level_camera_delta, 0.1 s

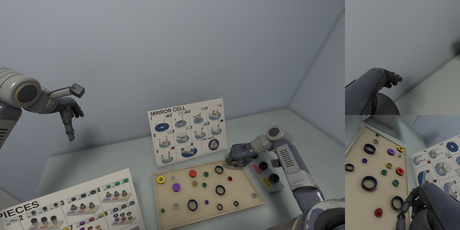R 296 636 405, 0 100 0, -99 0 17, 4, tips 18 33 107, 19 59 108, 6 45 63, -10 42 57, -22 41 51. L -332 352 382, 0 100 0, 24 0 -97, 96, tips 15 12 123, 21 -106 124, 4 -106 125, -13 -107 122, -28 -104 102. Base. Camera 717, 0 63 78, 100 0 0

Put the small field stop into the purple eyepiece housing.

R538500526500519500496t500504498i501495498m500500500r500499501l500500500 B500500500
